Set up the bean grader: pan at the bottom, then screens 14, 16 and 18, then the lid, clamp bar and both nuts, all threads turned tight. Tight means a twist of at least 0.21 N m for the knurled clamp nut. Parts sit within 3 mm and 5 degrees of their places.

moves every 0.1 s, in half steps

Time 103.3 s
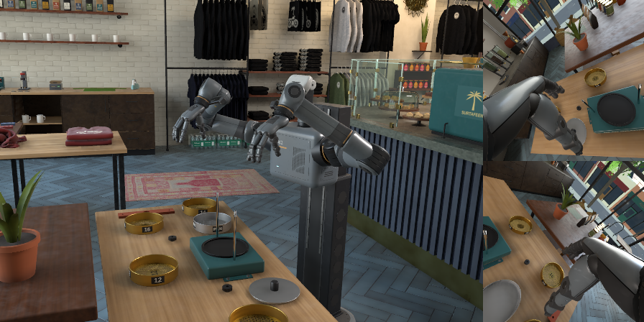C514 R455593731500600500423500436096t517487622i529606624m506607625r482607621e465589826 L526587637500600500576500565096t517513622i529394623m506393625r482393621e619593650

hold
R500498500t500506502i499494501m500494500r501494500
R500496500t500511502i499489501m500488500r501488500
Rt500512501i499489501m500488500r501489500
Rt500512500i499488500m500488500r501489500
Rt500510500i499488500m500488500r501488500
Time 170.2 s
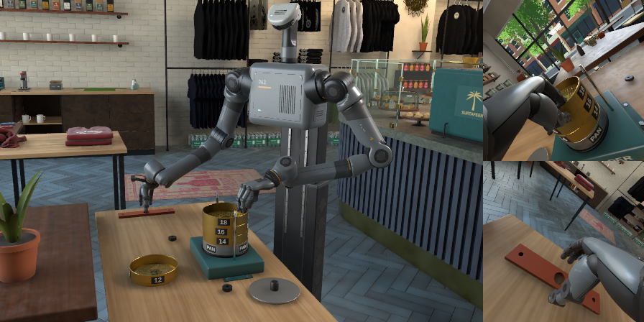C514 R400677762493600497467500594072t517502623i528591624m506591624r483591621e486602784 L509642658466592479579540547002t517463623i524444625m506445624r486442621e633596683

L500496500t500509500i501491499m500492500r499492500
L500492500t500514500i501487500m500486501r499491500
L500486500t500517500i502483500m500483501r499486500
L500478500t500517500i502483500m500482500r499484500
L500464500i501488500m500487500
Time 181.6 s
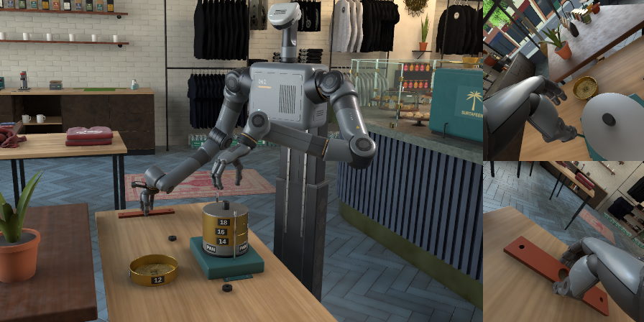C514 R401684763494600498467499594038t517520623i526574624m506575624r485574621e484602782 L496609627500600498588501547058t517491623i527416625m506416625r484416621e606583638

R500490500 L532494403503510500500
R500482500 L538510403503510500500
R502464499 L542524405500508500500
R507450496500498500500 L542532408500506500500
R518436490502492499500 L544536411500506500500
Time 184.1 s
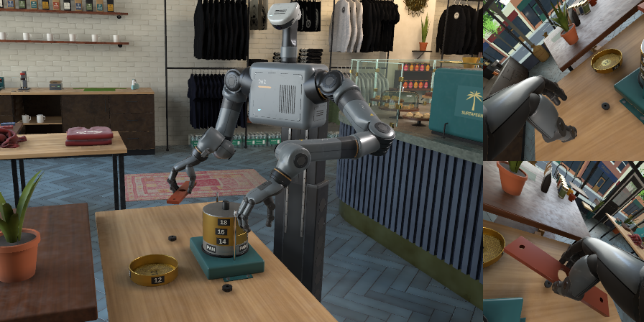C514 R454632679499600494401499512038t517520623i526574625m506574624r485574621e484605766 L518624577500600500595500532058t517491623i527416625m506416625r484416621e616571632

R576466429499472498500e499506445
R580468433499472498500e504504444
R582470436500474500500e508502442
R585472436500474500500e512498441
R586476438499474498500e515498444
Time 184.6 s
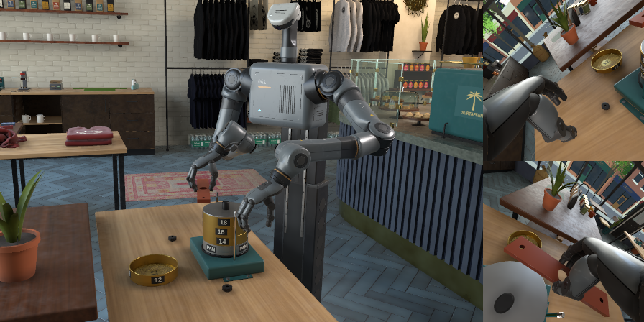C514 R475624660501600494401500486038t517520623i526574625m506574624r485574621e486606750 L518624577500600500595500532058t517491623i527416625m506416625r484416621e616571632

R585482445499476498500e516498449
R577490454500478500500e517496456
R562502465500482500500e515496468
R546514473499488498500e511498482
R525518486499494498500
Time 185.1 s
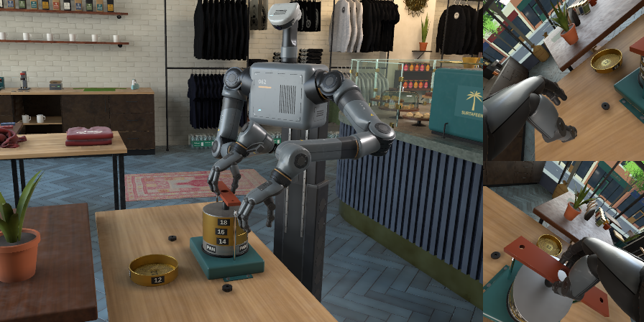C514 R494624648502600494405500469038t517520623i526574625m506574624r485574621e490605739 L518625577500600500595500532058t517491623i527416625m506416625r484416621e616572632

R507518496
R498510501
hold
hold
R501498502t503536488
hold
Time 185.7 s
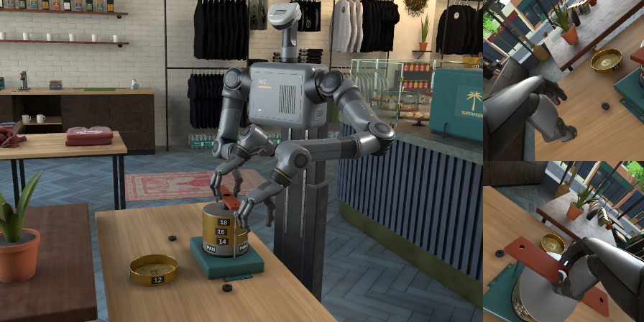C514 R495626648502600494405500468038t517520623i526574625m506574624r485574621e490605740 L518625577500600500595500532058t517491623i527416625m506416625r484416621e616572632

hold
R496504498500496500500
R493508498500494500500
R497508500
R500506500
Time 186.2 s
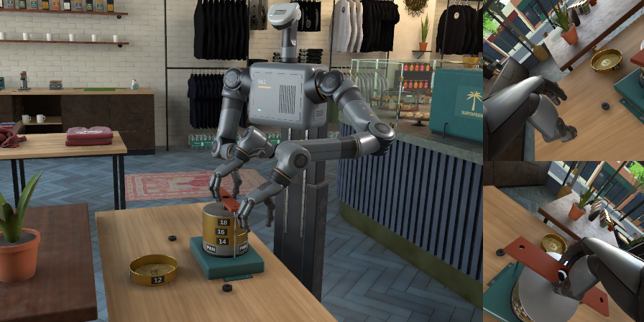C514 R494628647503600494406500465038t517520623i526574625m506574624r485574621e489605741 L518625577500600500595500532058t517491623i527416625m506416625r484416621e616572632

R502504499
hold
R499500498
R496500501
R497500503
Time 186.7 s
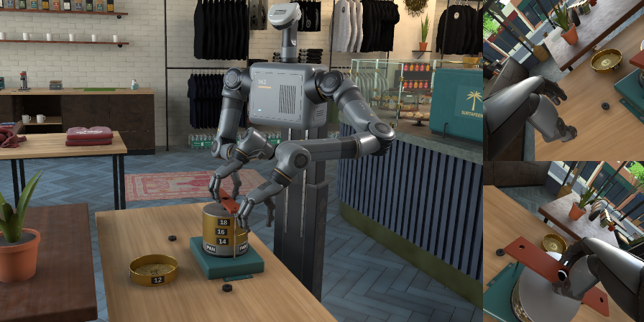C514 R494629647503600494406500465038t517520623i526574625m506574624r485574621e489605741 L518625577500600500595500532058t517491623i527416625m506416625r484416621e616572632

R501500504
R503502503
R502504499
R502504499
hold
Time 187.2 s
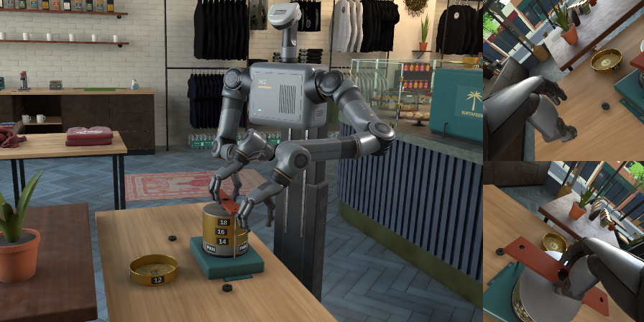C514 R494630647503600494406500465038t517520623i526574625m506574624r485574621e489605741 L518625577500600500595500532058t517491623i527416625m506416625r484416621e616572632

hold
hold
R498506501
R498514501
R501514502
R504510502
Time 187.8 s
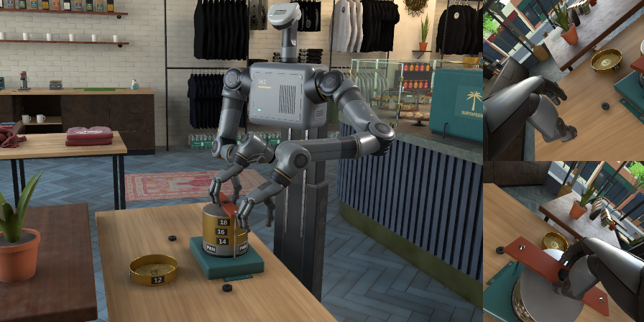C514 R494633647503600494406500465038t517520623i526574625m506574624r485574621e489606742 L518625577500600500595500532058t517491623i527416625m506416625r484416621e616572632

R503506500
R499502498
R497502500
hold
R500500503
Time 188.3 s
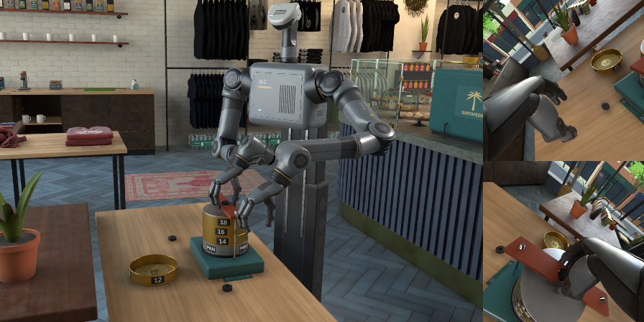C514 R494634647503600494406500465038t517520623i526574625m506574624r485574621e489606743 L518625577500600500595500532058t517491623i527416625m506416625r484416621e616572632

R500500503
R501504502
R500506500
R500504500
R500502500
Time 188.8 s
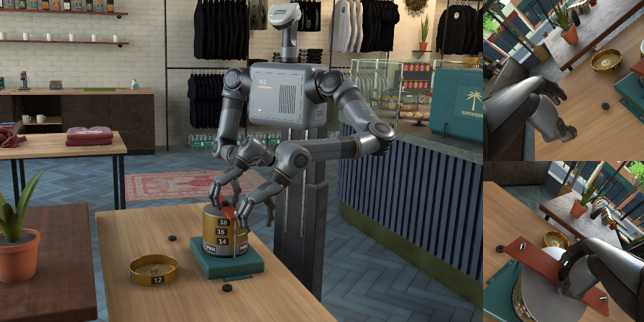C514 R494636647503600494406500465038t517520623i526574625m506574624r485574621e489606743 L518625577500600500595500532058t517491623i527416625m506416625r484416621e616572632

hold
hold
R501500502t502528492i499484496m500491498r500496499 L497508503500502500500
R501498502t500510498i500494499m500497499r500498500 L494516505
Rt500499500i500501500m500501500r500501500 L488530511500504500500
Rt500499500i500501500m500501500 L481546514500508500500
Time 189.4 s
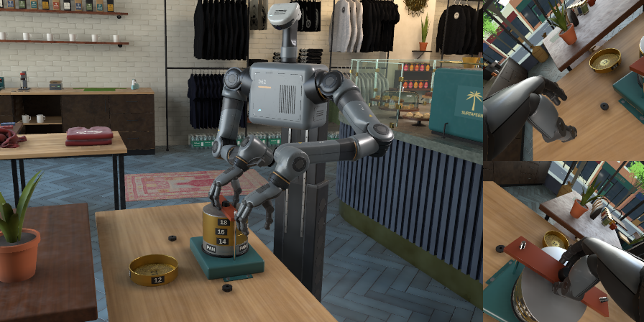C514 R494636647503600494406500465040t517518623i526575625m506575624r485575622e489606743 L516628578500600500595500531058t517491623i527416625m506416625r484416621e614573633

Rt500499500i500502500m500502500r500502500 L473560518500510500500
Rt500499500i500502500m500502500r500503500 L469572522500510500500
R500498500t500494500i501505500m500505500r499506500 L464582526500512500500
R500494500t500490500i501509500m500509500r499509500 L463588527498514501500
R500486500t500493500i501506500m500506500r499506500 L461588526498514501500
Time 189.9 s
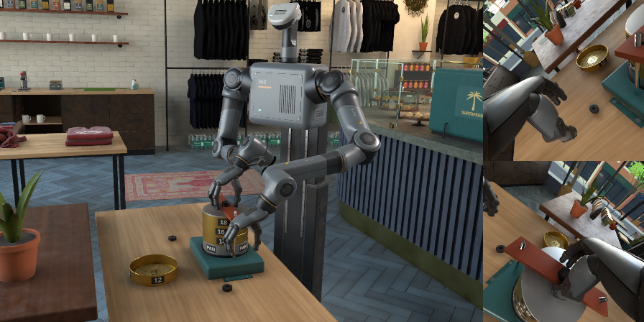C514 R494635647503600494406500465049t517514624i527580625m506580625r484580622e489606743 L509646583500600501598500521058t517491623i527416625m506416625r484416621e604580635

R498476501i500502500 L463588524499514498500
R498460501 L466578522499512498500
R497448505e494496487 L470572521498510501500
R481454524t500501500e485498508 L476558518498508501500
R463468549e478502535 L481546514498506501500
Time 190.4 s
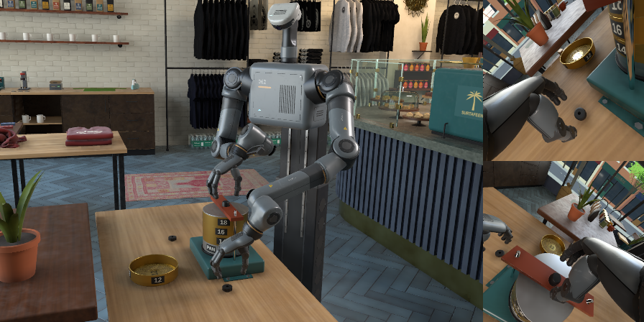C514 R493625649503600494406500465059t517509624i527584625m506584624r484584621e488605742 L499669590500600500600500509058t517491623i527416625m506416625r484416621e589586638

R447484570503502500500e473504563 L485530510498504501500
R436498582e470500582 L491518508500504500500
R432506586e469494596 L495508504
R433512585501500502500e472488599 L500502500
R434518582504502502500e478480599
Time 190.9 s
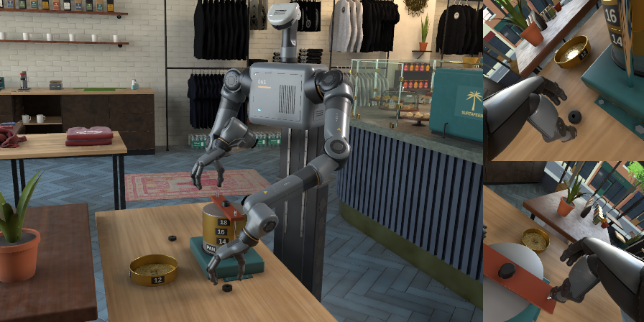C514 R476624670503600495406501466058t517510624i527584625m506584624r484584621e480605765 L497674592500600500600500506058t517491623i527416625m506416625r484416621e584586639

R434522582504502502500e482474598
R438530584504502502500e486466603
R445536586e492460603
R450538589503500503500e499450602
R454538590e505442600
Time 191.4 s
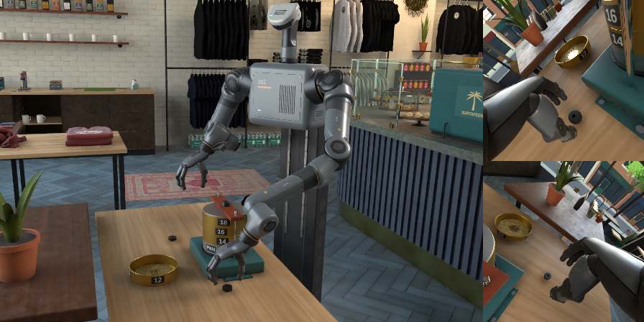C514 R460632694501600498406501467058t517510624i527584625m506584624r484584621e477594792 L497674592500600500600500506058t517491623i527416625m506416625r484416621e584586639

R458536592501502502500e508434594
R461536592501502502500e508430586
R462532587e511430573
R463530580501500502500e513434560
R471526568
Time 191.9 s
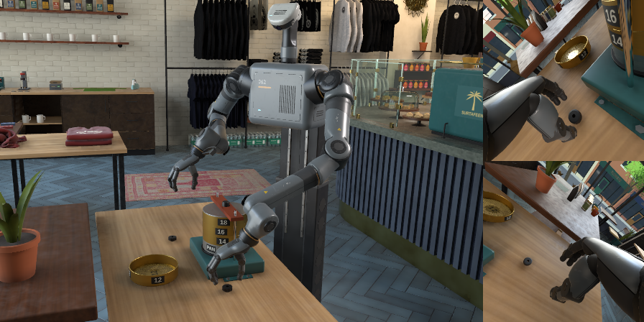C514 R449641717501600499406500467058t517510624i527584625m506584624r484584621e480576814 L497674592500600500600500506058t517491623i527416625m506416625r484416621e584586639

R479520552501502502500
R485514537
R490508522
R495504510
hold
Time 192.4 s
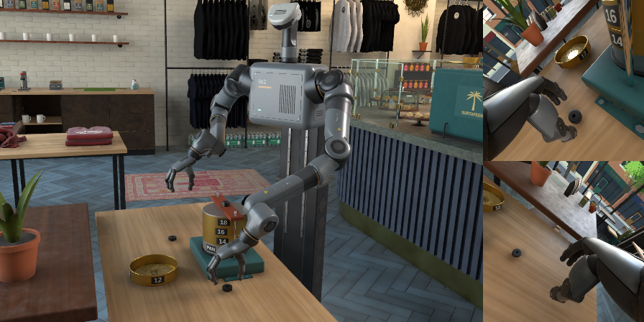C514 R446645726500600499405500468058t517510624i527584625m506584624r484584621e483569820 L497674592500600500600500506058t517491623i527416625m506416625r484416621e584586639

hold
hold
R499506493 L500508503t500493500i500505500m500505500r500505500
R498514483 L501516507499500498500
R496524471 L499522508i500505500m500505500r500505500
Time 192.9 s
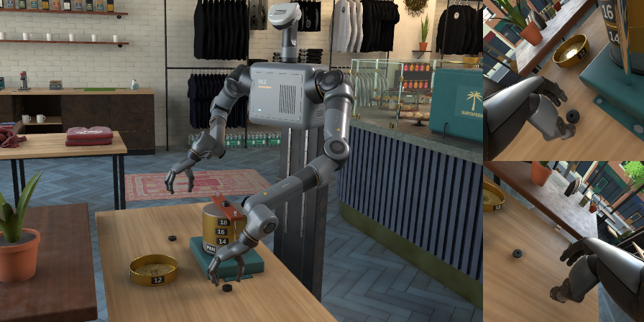C514 R445647724500600500405500468058t517510624i527584625m506584624r484584621e482572818 L497676593500600500600500506048t517485623i527421625m506420625r484420621e583587640

R494534457 L501526507t500496500i500505500m500505500r500505500
R493548443e481556448 L500526503t500496500i500505500m500505500r500505500
R490558431 L500524500i500505500m500505500r500505500
R490564424 L500516497t500497500i500505500m500505500r500505500
R490566421 L502510499t500497500i500505500m500505500r500506500
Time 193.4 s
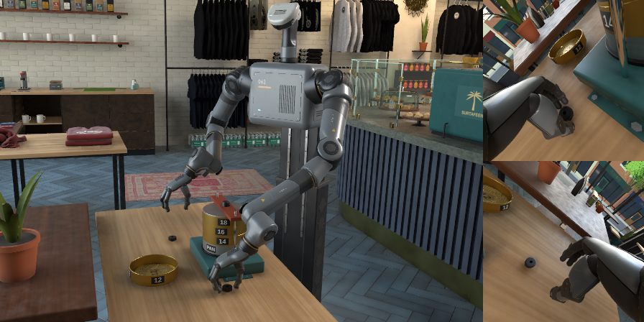C514 R443662707500600500405500468058t517510624i527584625m506584624r484584621e479587803 L497682593500600500600500506036t517480623i526428625m506428625r485428621e579588642

R492562424500500500500 L502506499t500497500i500505500m500505500r501506500
R493554432 L500504500t500497500i500505500m500505500r501506500
R494544444 Lt500496500i500505500m500505500r501506500
R494536457 Lt500496500i500505500m500505500r501506500
R496526471e492512467 Lt500501500i500505500m500505500r501506500
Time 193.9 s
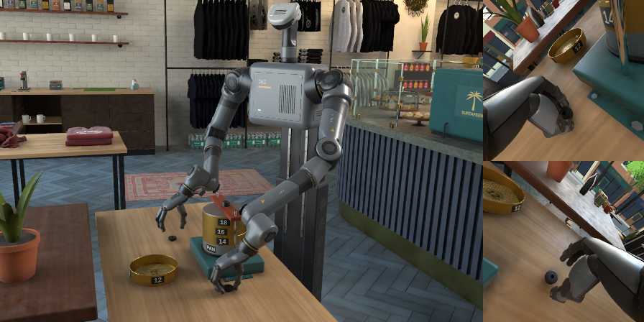C514 R441674692500600500405500468058t517510624i527584625m506584624r484584621e478598785 L497683593500600500600500506026t517477624i525434625m506434625r486437621e577588642

R498514483 L501500502t501488497i499507498m500503498r500503500
R499506493500500500500 Lt502473492i499513495m500506497
R500502497 Lt504462486i499518493m500508496
L500498500m500510496
L500496500t505465486i498521492m500513495r500502500
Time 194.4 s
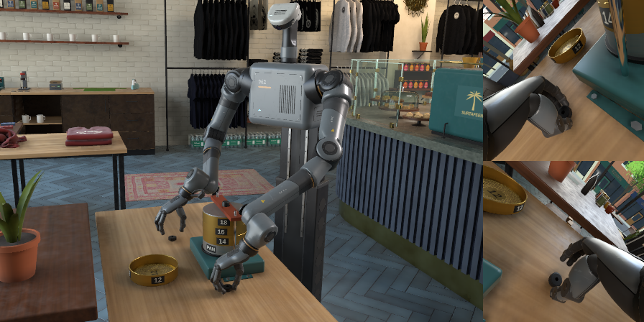C514 R441676690500600500405500468058t517510624i527584625m506584624r484584621e477599782 L497683593500600500600500506022t516473623i525435625m506434625r486440621e578588642

L500490500m500514495
L501484502
L503470500
L504458499500498500500
L512444495501496502500
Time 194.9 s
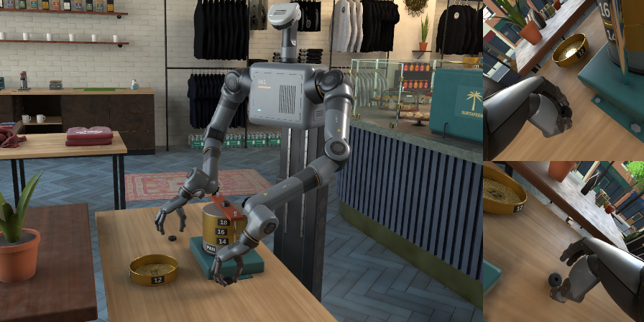C514 R441676690500600500405500468058t517510624i527584625m506584624r484584621e477599782 L498675593501600500600499507022t515473623i525435625m506434625r486442621e584587640

L519434491501494502500
L524422485500490500500t507466486e564480482
L530414482502488499500
L536410477501488502500
L539410471501486502500
